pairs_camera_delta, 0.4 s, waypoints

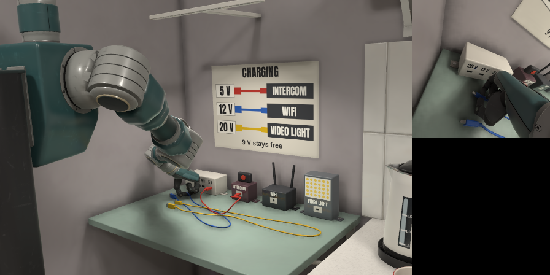R -63 215 1479, 6 95 30, 90 -18 40, 0, tips 18 35 106, 19 55 108, 7 44 66, -10 41 59, -21 40 54. Base. Camera 455, -5 -98 -17

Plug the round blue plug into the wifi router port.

position x=+23 y=-48 z=-30 rotation rx=+0.2 ry=+6.0 rz=+3.4 grip=+1 thumb thumb_x=+2 thumb_y=+20 thumb_z=-11 index index_x=+4 index_y=-18 index_z=-12 middle middle_x=+0 middle_y=+1 middle_z=-3 ring ring_x=+0 ring_y=+1 ring_z=-2 little little_x=+0 little_y=+1 little_z=-2 | base forward=+0 left=+0 turn_left=+0.0
